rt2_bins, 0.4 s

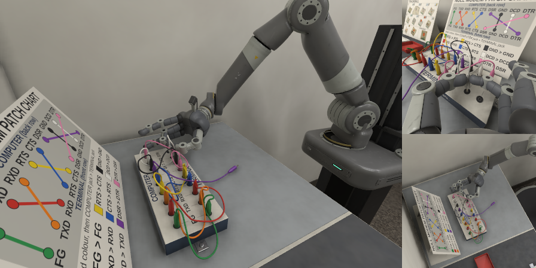R 701 -41 897, 74 64 -22, 66 -75 3, 3, tips 0 -15 158, 30 94 176, 0 11 160, -30 95 176. Base. Camera 766 479 1213, -26 -85 -46, -96 29 1

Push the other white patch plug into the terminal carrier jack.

0 124 125 127 128 128 128 255 128 128 128 128 128 128 128 128 128 128 128 128 128 128 128
